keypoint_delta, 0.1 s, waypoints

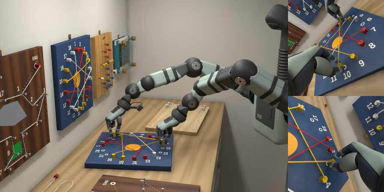R -136 610 1565, 0 100 -2, -92 -1 -40, 2, tips 12 29 105, 14 49 106, 5 38 52, -8 36 47. L 75 610 1467, -5 100 3, 99 5 13, 1, tips 12 -30 104, 13 -50 105, 6 -37 53, -8 -36 46. Base. Camera 1482, 0 27 96, 100 1 0

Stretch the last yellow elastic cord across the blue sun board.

R499500500497500499505501503t503516495i502484494m500500500r500499501 L500500500496500499504500501t502485495i502514495m500500501r500501501 B500500500
